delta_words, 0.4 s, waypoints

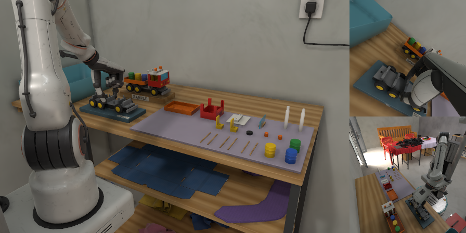R -291 393 1132, 3 100 2, 51 -3 86, 25, tips 21 35 177, 22 98 178, 9 64 89, -14 60 80, -31 60 72. Base. Camera 465, -1 40 92, 100 3 0

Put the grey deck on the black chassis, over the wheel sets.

R down 1 tipaway 0 open 3t500497500i500503500m500500500r500500500l501499501 B500500500
